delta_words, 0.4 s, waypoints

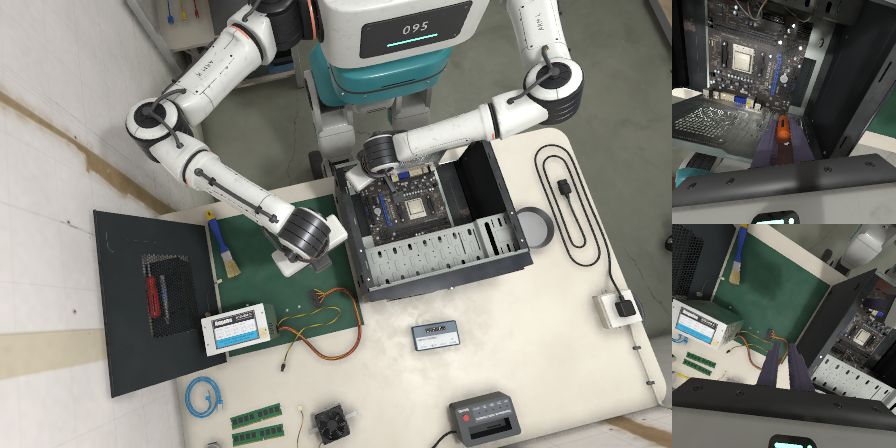R -51 819 115, 0 100 0, 83 0 56, 16. L 73 952 339, -3 99 16, -80 7 -59, 20. Base. Camera 1802, -1 97 22, 100 1 0

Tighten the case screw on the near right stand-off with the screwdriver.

R right 0 L right 2 away 1 tipaway 0 close 20 B500500500
